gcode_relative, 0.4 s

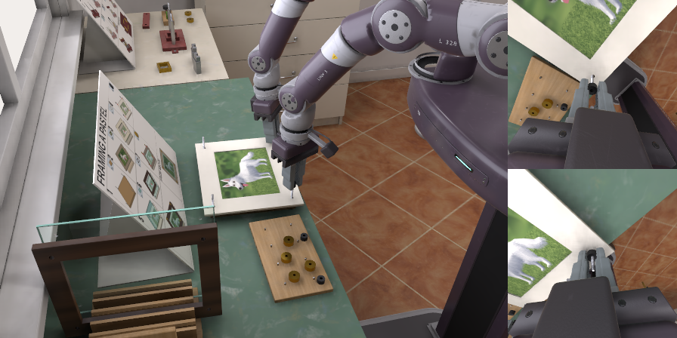R 362 -408 47, -11 8 -99, -59 -80 0, 14. L 374 -178 81, 0 0 -100, -91 -41 0, 15. Base. Camera 650 644 792, -17 -77 -62, -98 21 1

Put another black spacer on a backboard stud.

T1 G91 G1 X0.0 Y0.1 Z-2.8 A0.0 B0.0 C0.0 S0.0
T2 G91 G1 X-0.8 Y0.3 Z-4.0 A0.0 B0.0 C0.0 S0.0
